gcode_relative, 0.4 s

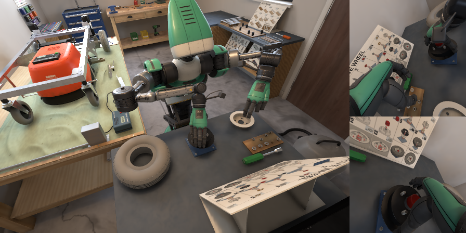R 491 -93 78, 4 2 -100, 89 -45 3, 96, tips 15 -20 119, 21 113 120, 4 113 122, -12 114 118, -28 109 99. L 526 113 185, 1 -1 -100, -65 76 -1, 44, tips 16 -17 124, 23 -76 125, 6 -76 125, -10 -40 66, -22 -39 59. Base. Camera 939 -349 690, -70 20 -69, 34 94 -7

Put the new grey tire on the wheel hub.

T1 G91 G1 X-0.7 Y0.0 Z3.5
T1 M100 (little) -0.6 0.9 -0.5
T2 G91 G1 X0.0 Y0.0 Z0.0 A0.0 B0.0 C0.0 S44.4
